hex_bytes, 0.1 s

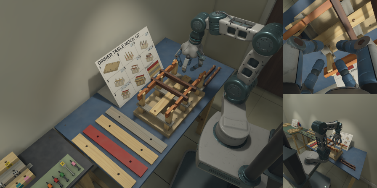R 232 827 890, -9 100 1, -89 -8 46, 42, tips 0 -31 157, 31 0 158, 0 31 157, -31 0 158. Base. Camera 1881, 0 76 65, 100 0 0

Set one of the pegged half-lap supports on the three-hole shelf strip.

7217FC84A7E78038D7BC2800800800800800800800800800800800800800800800
